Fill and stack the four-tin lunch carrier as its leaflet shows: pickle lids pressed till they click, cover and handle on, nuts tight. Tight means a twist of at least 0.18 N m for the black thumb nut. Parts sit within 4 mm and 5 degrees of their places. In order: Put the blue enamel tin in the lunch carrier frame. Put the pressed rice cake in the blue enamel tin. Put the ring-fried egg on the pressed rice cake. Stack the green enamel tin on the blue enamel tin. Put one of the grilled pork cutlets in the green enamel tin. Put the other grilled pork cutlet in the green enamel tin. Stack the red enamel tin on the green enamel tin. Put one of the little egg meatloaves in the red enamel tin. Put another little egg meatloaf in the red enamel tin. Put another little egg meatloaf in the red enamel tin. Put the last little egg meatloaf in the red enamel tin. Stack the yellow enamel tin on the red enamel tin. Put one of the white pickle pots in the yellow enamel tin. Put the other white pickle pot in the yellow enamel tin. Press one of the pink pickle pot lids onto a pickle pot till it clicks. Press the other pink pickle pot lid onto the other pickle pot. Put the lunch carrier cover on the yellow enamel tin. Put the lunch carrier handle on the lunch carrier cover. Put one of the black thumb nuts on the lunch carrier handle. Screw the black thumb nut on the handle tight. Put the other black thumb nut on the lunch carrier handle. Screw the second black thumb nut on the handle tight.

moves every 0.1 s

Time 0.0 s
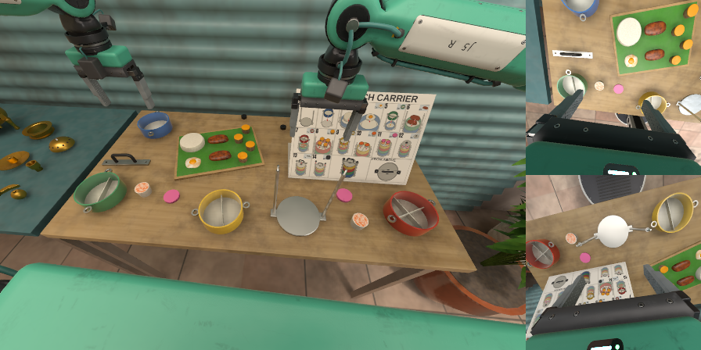C551 R532574336500600500401500512110e619530303 L414572364500600499599500487110e368499284 E506551

R501499499 L501499499
R501498499 L501497499
R501494499e500495501 L501493499e502494503
R500488498e500489501 L501488498e501488503
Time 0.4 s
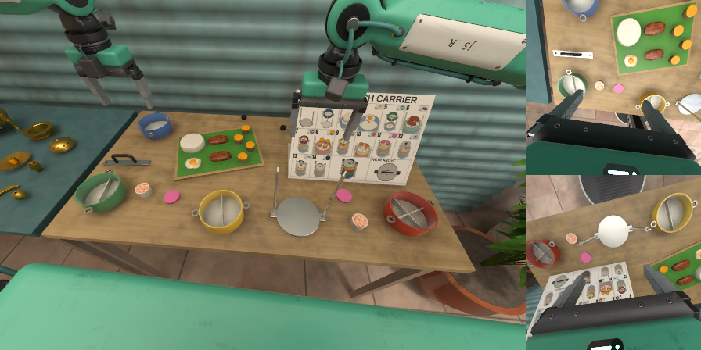C551 R532574336500600500401500512110e619531303 L414572364500600499599500487110e368499284 E506551

R500483498e500484501 L501483498e501483503
R501479498e500481501 L501478498e502480503
R501474499e499478500 L501474499e502478502
R501472499e499478500 L501472499e503478502
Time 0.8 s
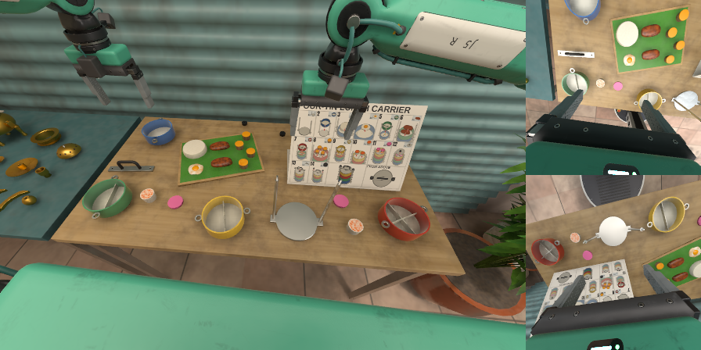C551 R532573336500600500401500512110e618530303 L414571364500600499599500487110e368500284 E506551

R501476499e499480501 L500475499e502479502
R501479499e500481501 L500478499e502480503
R501482499e500482501 L501481499e502481503
R501481499e500482501 L501481498e502481503
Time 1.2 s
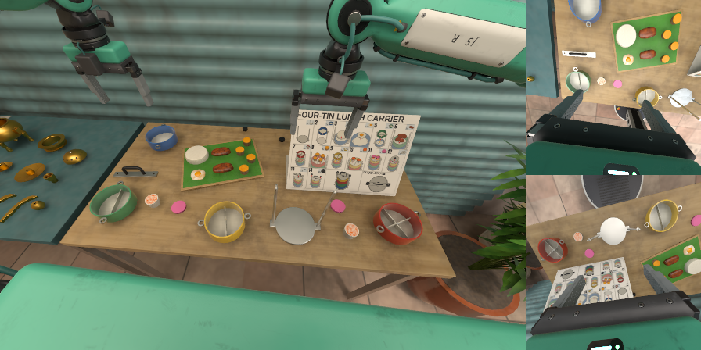C551 R532573336500600500401500512110e618530303 L414570364500600499599500487110e369499284 E506551

R501480499e500482501 L501480498e501480503
R501478498e499480501 L501477498e502479503
R501479498e500480501 L501478499e502480503
R501479499e499481501 L501479499e502480503
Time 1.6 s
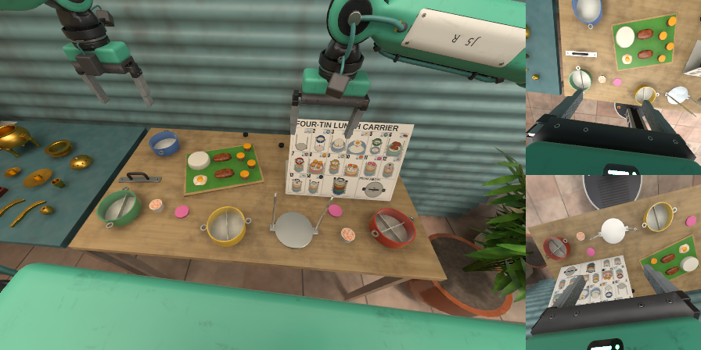C551 R532573336500600500401500512110e618530303 L414570364500600499599500487110e369499284 E506551

R501479499e499481501 L500479499e502480503
R501480499e499481501 L500479498e502480503
R501480498e500481501 L501480498e501480503
R501479498e500481501 L501479498e502480503
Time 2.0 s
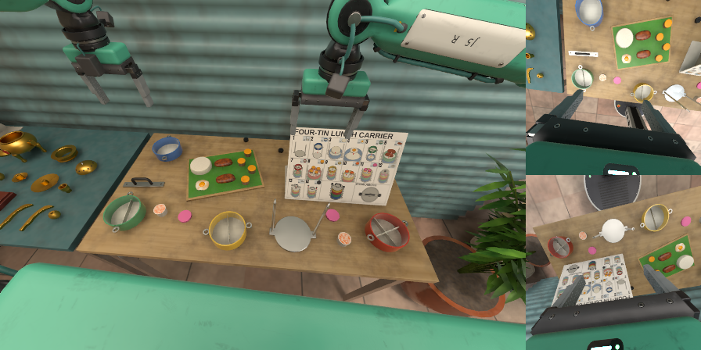C551 R532573336500600500401500512110e618530303 L414570364500600499599500487110e368499284 E506551

R501479499e499481501 L501479499e502480503
R501480499e499481501 L501478499e502480503
R500480499e499481501 L501479499e502480503
R500483498e500483501 L501483498e501482504
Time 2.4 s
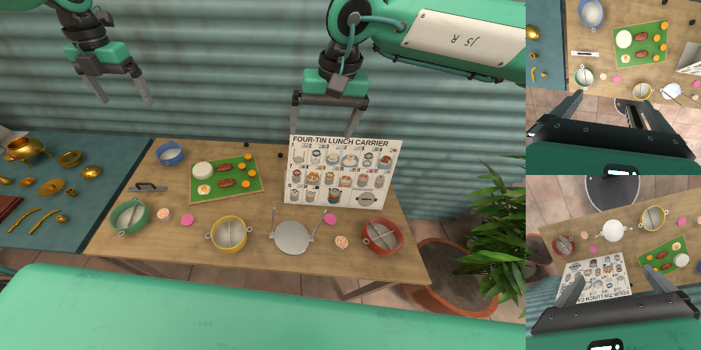C551 R531573336500600500401500512110e618530303 L414570364500600499599500487110e369499284 E506551

R501488498e500487501 L501488498e501484504
R501494499e500493501 L501493499e502491504
hold
hold
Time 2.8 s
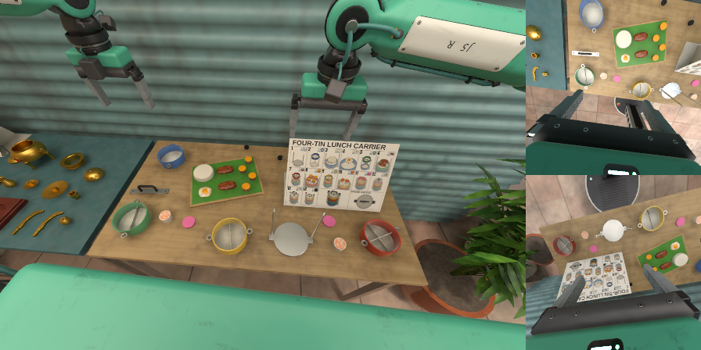C551 R531575336500600500401500512110e618530303 L414572364500600499599500487110e368499284 E506551

R501498498
hold
hold
B501503501
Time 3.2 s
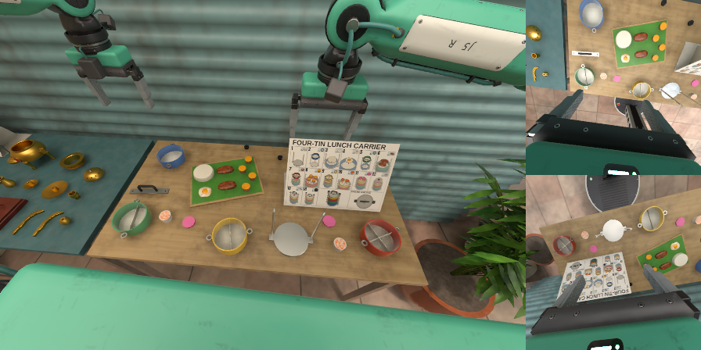C551 R531574336500600500401500512110e619529303 L414572364500600499599500487110e368499284 E506551

B504509504
B507518508
B511527512
B514535516
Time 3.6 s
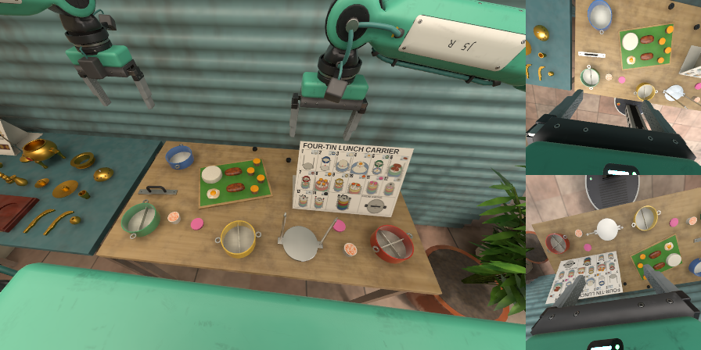C551 R531574337500600500401500512110e619530302 L414571364499600499599501487110e369499285 E506551

B517542520
B519549523
B521554524
B522558526
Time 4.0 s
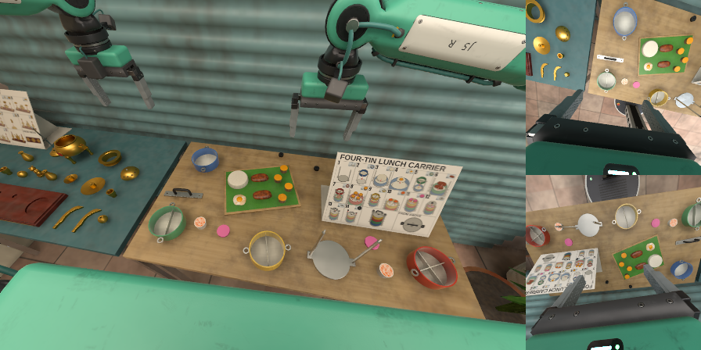C551 R531574336500600500401500512110e622530300 L414572364500600499599500487110e372499284 E506551

B523561528
B524562529
B524563529
B523561528
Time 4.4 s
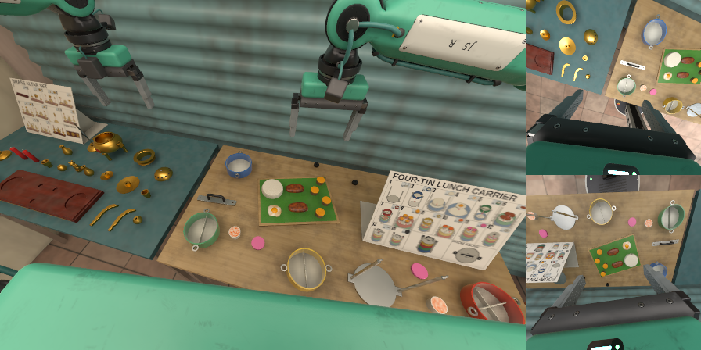C551 R532574336500600500401500512110e623529300 L414572364500600499599500487110e372499283 E506551

B522558526
B521554525
B519548522
B516541519
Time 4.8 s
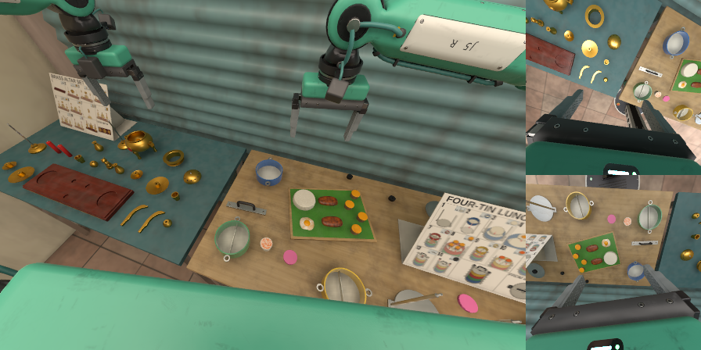C551 R532574336500600500401500512110e623529300 L415572364500600499599500487110e372498283 E506551

B514535516
B510526512
B507517508
L503498497 B503508504
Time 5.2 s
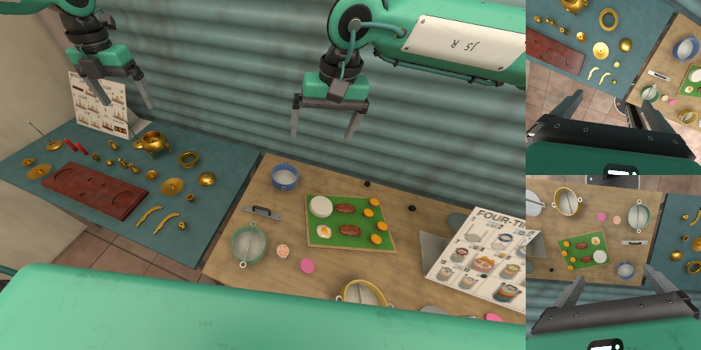C551 R532574336500600500401500512110e621529302 L415572364500600499599500487110e371498283 E506551

hold
hold
hold
hold
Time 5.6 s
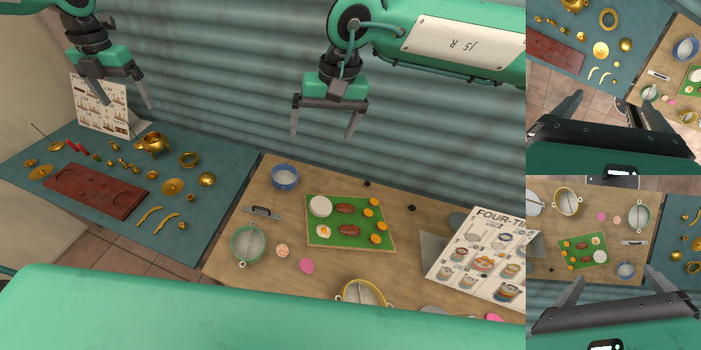C551 R531574336500600500401500512110e618530303 L414571364499600499599500487110e368498284 E506551

hold
hold
hold
hold
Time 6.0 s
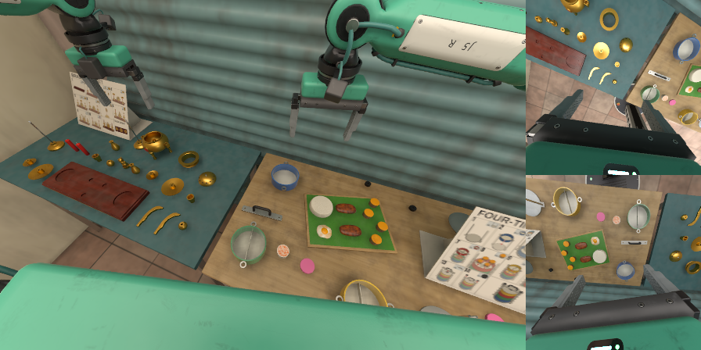C551 R532574336500600500401500512110e619529303 L414572364500600499599500487110e369499284 E506551

E496498
E476490
E447478
E420467
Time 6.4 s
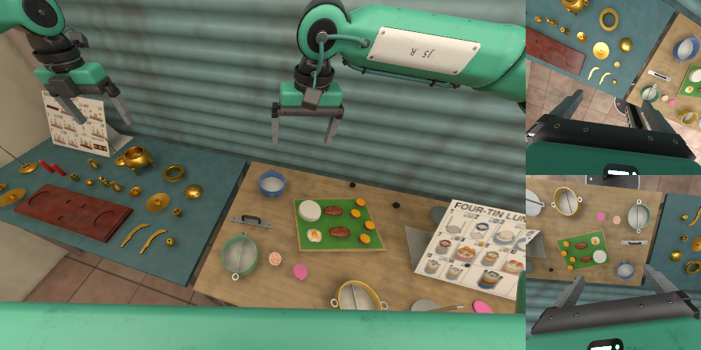C548 R517576339500600500400500498110e608531318 L397573351500600499600500501110e362500265 E499548

E411463
E422468
E451480
hold
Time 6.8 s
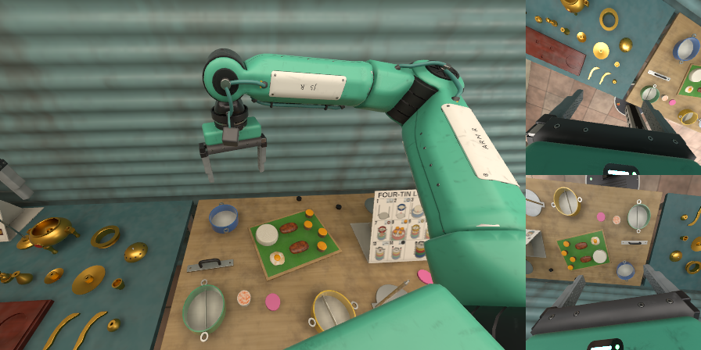C541 R483578338500600500405500468110e575533345 L365576313500600499595500531110e358502221 E481540

hold
hold
hold
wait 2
R500505502
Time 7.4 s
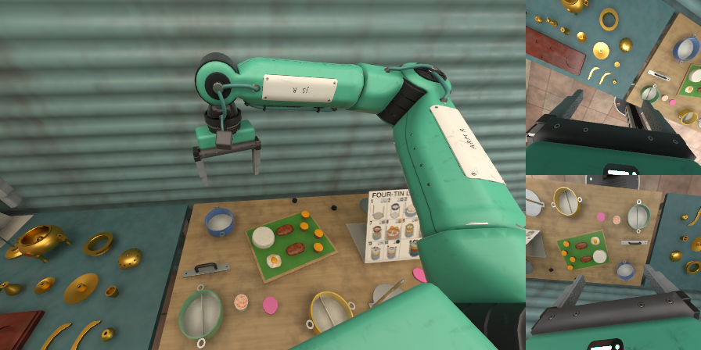C540 R481578337500600500406500466110e573534347 L363576310500600499594500533110e358503218 E480540

R499513507
R497525514
R496536520
R495544524500501500500
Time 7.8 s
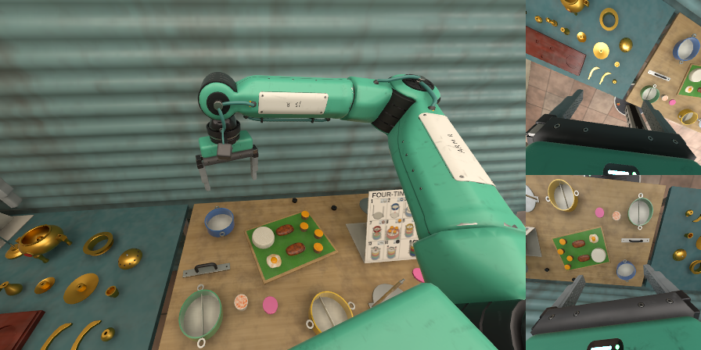C540 R479589344500600499406500466110e572540349 L363576310500600499594500533110e358503218 E480540

R494547527e493523505
R493549527
R493550527
R493549527
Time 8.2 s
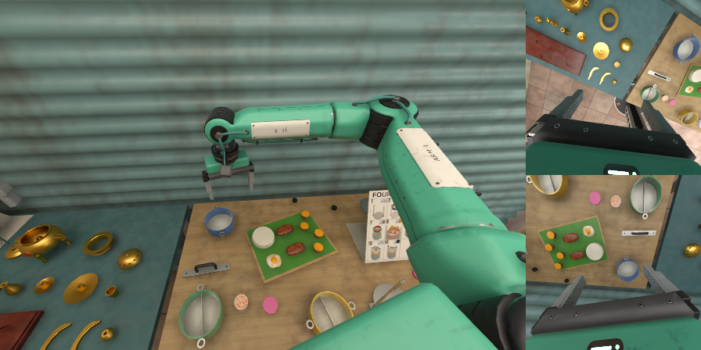C540 R476611356501600499406500467110e569551350 L363575310500600499594500533110e358502218 E480540

R493549528501501501500
R493549528
R493549528
R493550528
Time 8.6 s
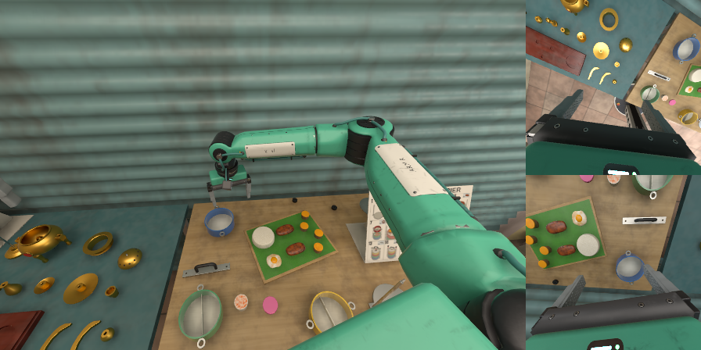C540 R472633368500600499405500468110e563563351 L363575310500600499594500533110e358502218 E480540

R493549528
R492549528501501500500e477525497
R493549528e473525496
R493549528
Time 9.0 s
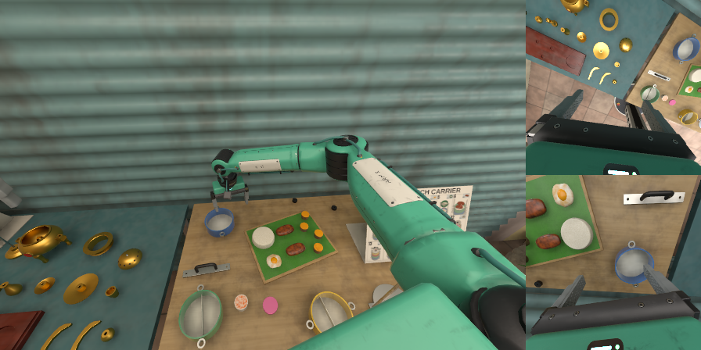C540 R468656381501600499405500469110e553575351 L363576310500600499594500533110e358503218 E480540

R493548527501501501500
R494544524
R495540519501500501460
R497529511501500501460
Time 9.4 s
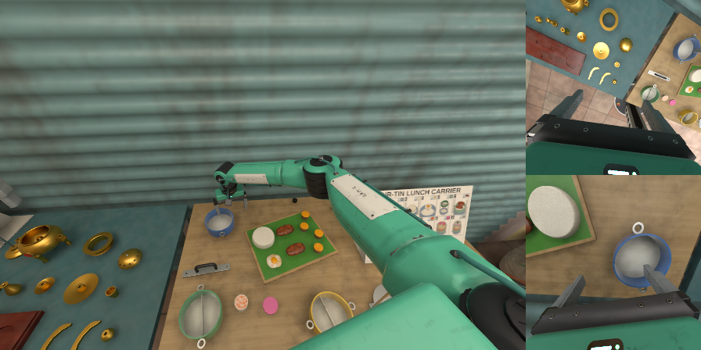C541 R466677392500600499405500469104e541588346 L363576310500600499594500533110e358503218 E480540

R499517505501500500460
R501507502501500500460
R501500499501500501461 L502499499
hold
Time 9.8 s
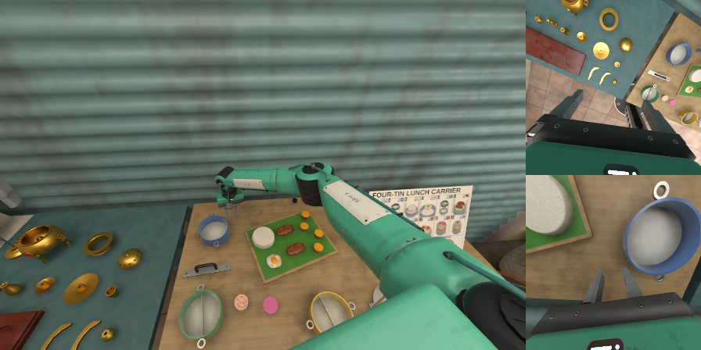C540 R465682393500600500405500469029e538591345 L364576310500600499594500533110e358503218 E480540

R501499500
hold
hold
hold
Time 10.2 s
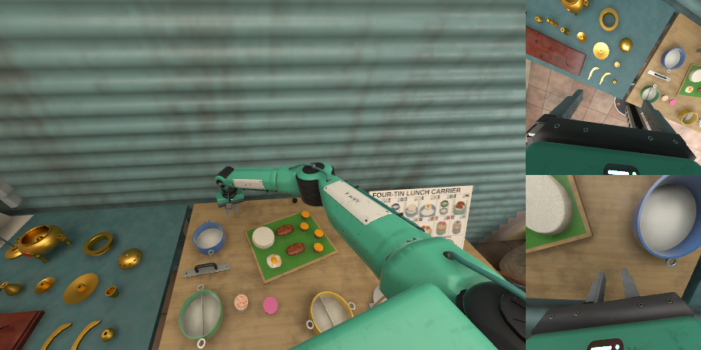C540 R465682393500600500405500469029e538591345 L364576310500600499594500533110e358503218 E480540

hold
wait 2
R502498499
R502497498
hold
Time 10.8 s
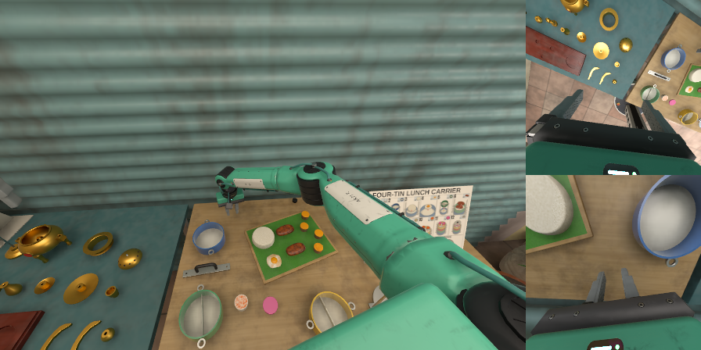C540 R465682393500600500405500469029e538591345 L364576310500600499594500533110e358503218 E480540

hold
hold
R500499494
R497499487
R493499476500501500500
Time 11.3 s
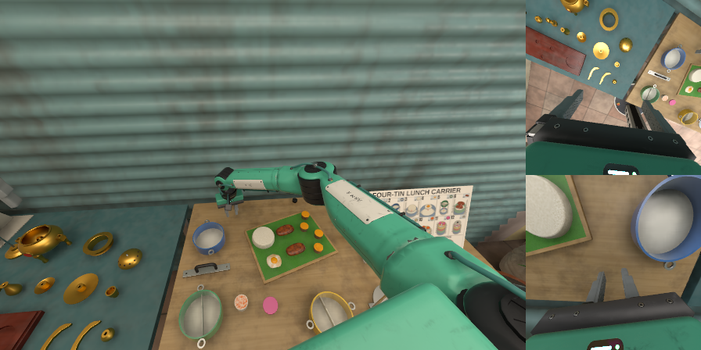C541 R464682390500600500405500469029e539591345 L364576310500600499594500533110e358503218 E480540

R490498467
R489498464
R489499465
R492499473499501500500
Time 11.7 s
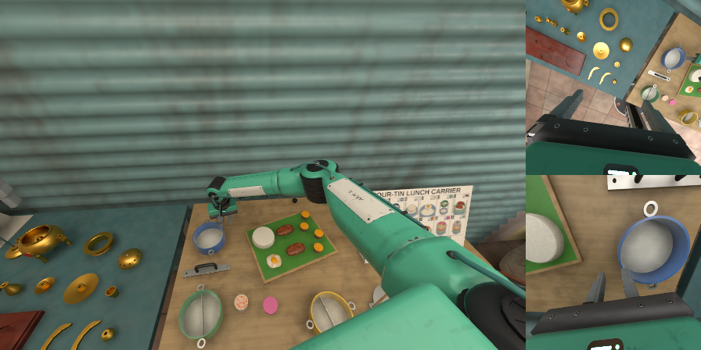C540 R459681376500600501405500470029e541590346 L363576310500600499594500533110e358503218 E480540

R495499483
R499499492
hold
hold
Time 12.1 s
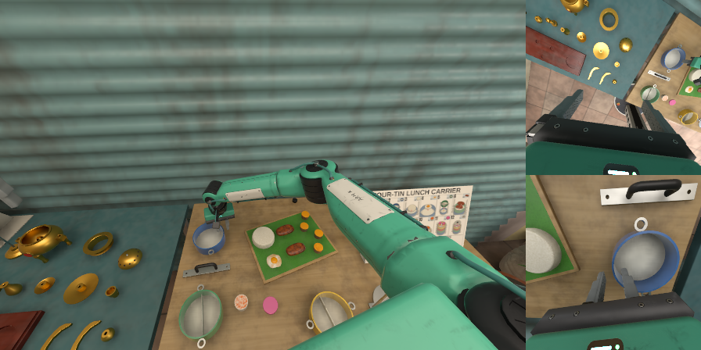C540 R457681371500600500404500471029e540590346 L364576310500600499594500533110e358503218 E480540

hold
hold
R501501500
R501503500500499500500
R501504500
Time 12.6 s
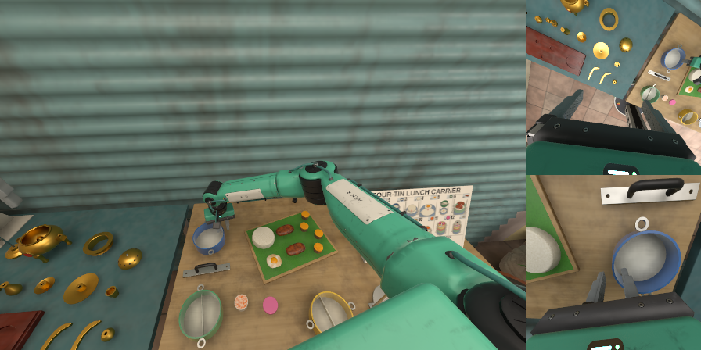C540 R457682372500600499405500470029e540590346 L364576310500600499594500533110e358503218 E480540

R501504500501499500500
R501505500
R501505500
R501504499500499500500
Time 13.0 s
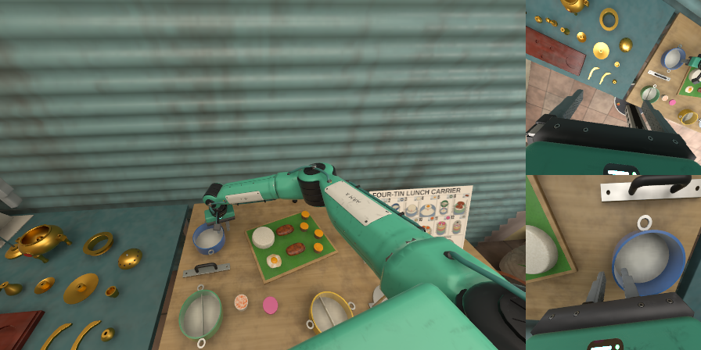C540 R457685372500600500405500469029e539592345 L364576310500600499594500533110e358503218 E480540

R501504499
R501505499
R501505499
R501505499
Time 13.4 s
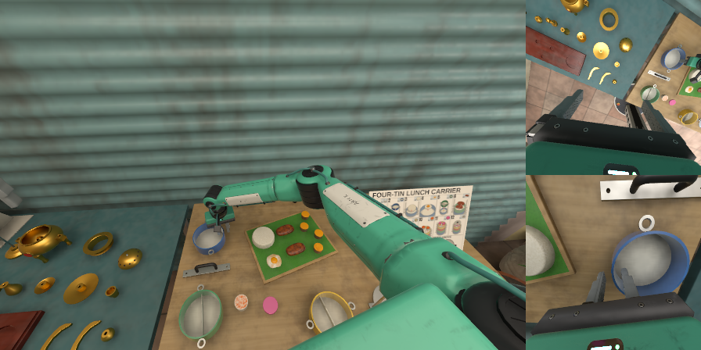C540 R457687372500600500405500469029e538593344 L364576310500600499594500533110e358503218 E480540

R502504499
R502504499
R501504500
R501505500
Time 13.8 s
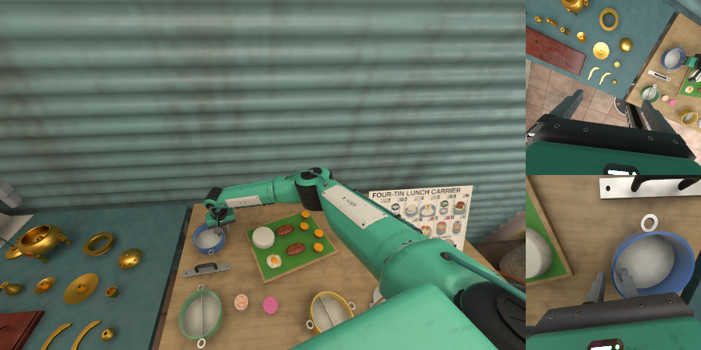C540 R457690372500600500405500469029e537594344 L364576310500600499594500533110e358503218 E480540

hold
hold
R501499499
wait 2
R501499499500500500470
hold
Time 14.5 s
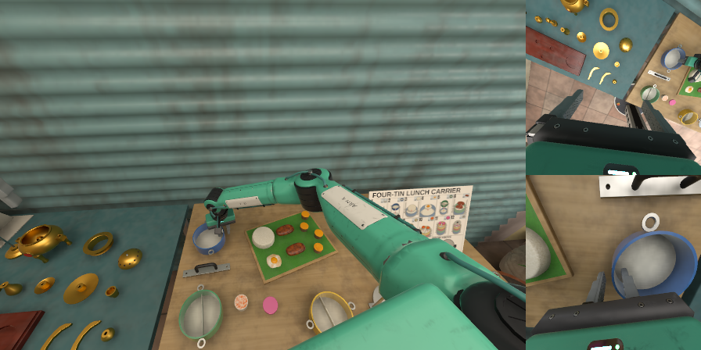C540 R457691372500600500405500469026e537595344 L364576310500600499594500533110e358503218 E480540

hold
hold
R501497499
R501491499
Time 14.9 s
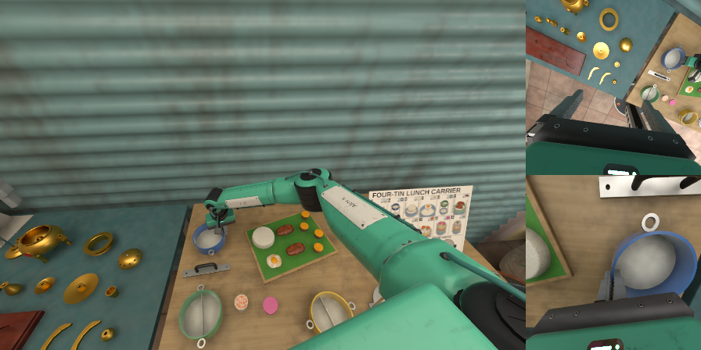C540 R457690372500600500405500469004e537595344 L364576310500600499594500533110e358503218 E480540

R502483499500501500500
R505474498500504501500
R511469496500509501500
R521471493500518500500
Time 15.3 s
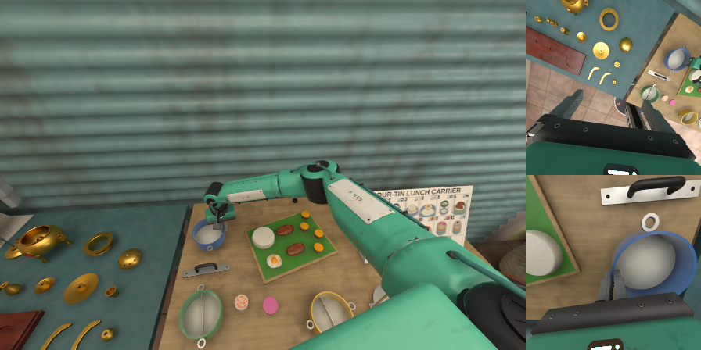C540 R459681371500600500403500476004e543589346 L364576310500600499594500533110e358503218 E480540

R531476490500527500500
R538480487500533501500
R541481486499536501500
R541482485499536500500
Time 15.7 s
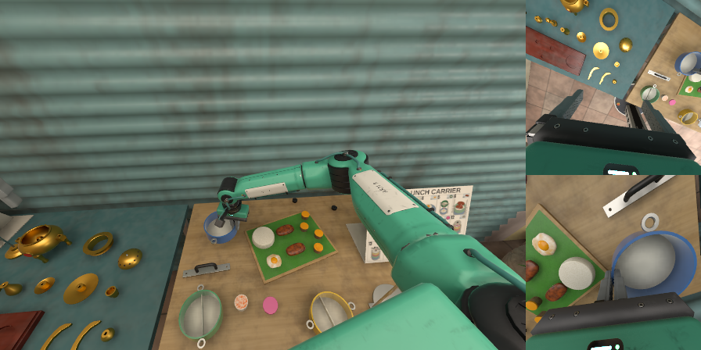C540 R474671366500600501403500523004e561583349 L364576310500600499594500533110e358503218 E480540

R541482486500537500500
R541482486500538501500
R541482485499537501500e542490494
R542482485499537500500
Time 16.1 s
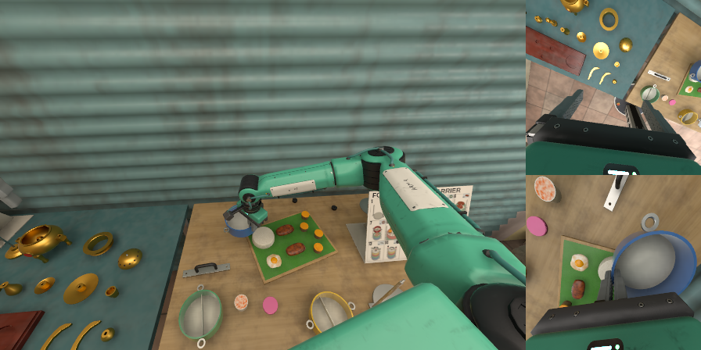C540 R492664360500600500431500573004e581579347 L363576310500600499594500533110e358503218 E480540

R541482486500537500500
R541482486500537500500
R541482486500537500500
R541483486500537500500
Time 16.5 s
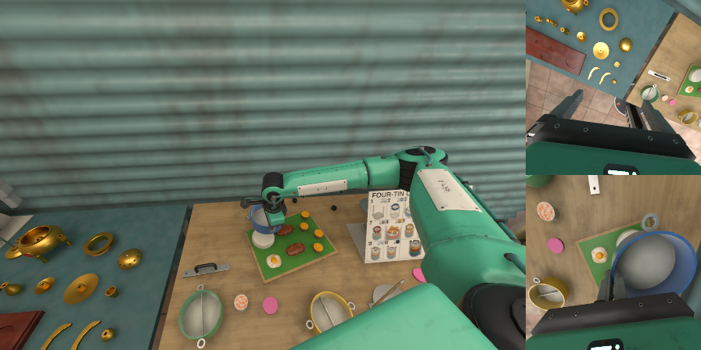C540 R510656353500600500482500598004e600576341 L363576310500600499594500533110e358503218 E480540

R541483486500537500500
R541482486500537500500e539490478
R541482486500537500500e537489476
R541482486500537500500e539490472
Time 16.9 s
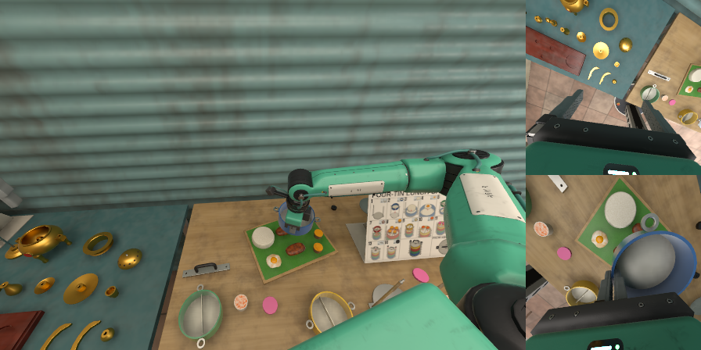C540 R528648348500600500539500592004e618572330 L363576310500600499594500533110e358503218 E480540

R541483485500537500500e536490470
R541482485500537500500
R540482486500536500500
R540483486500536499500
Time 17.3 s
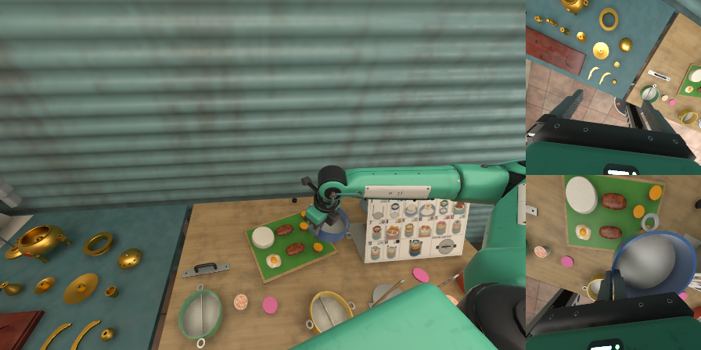C540 R546641341499600500582501557004e634567314 L363576310500600499594500533110e357503218 E480540

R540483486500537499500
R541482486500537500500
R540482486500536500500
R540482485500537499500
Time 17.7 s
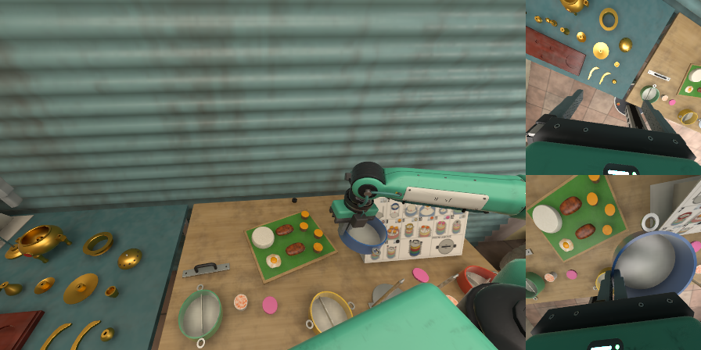C540 R564633335499600500600501503004e647563294 L363576311500600499594500533110e357503219 E480540

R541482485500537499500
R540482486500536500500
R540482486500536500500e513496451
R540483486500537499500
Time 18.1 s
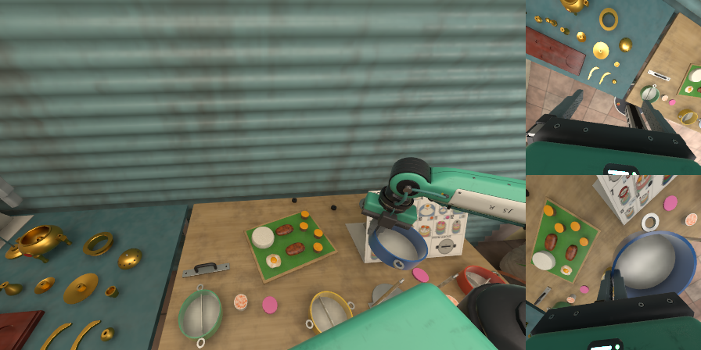C540 R582626329499600501585501448004e655559270 L363576311500600499594500533110e357503219 E480540

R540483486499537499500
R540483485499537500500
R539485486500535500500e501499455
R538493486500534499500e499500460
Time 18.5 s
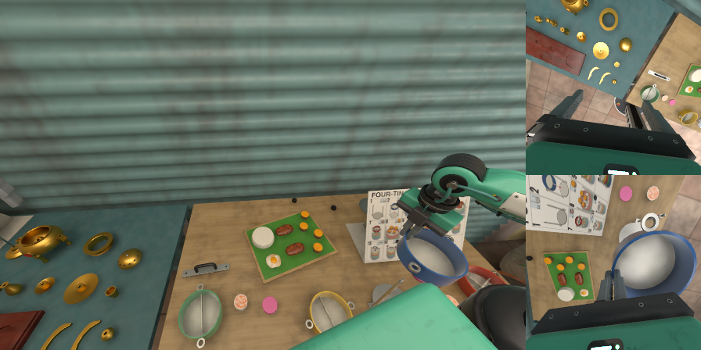C540 R600619323499600501543501410004e656558248 L363576311500600499594500533110e357503219 E480540

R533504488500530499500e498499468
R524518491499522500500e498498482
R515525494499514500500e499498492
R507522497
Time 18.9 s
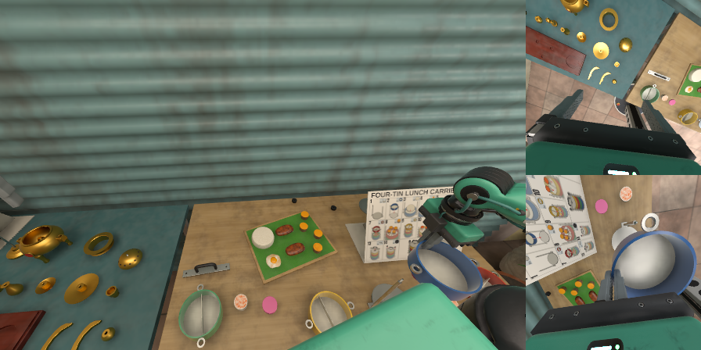C540 R611626320499600500509500400004e655558238 L363576311500600499594500533110e357503220 E480540

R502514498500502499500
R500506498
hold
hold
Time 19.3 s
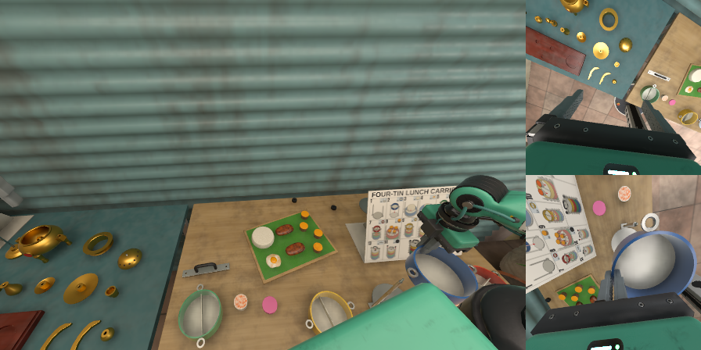C540 R612630319500600501507501400004e655557238 L363576311500600499594500533110e357503219 E480540

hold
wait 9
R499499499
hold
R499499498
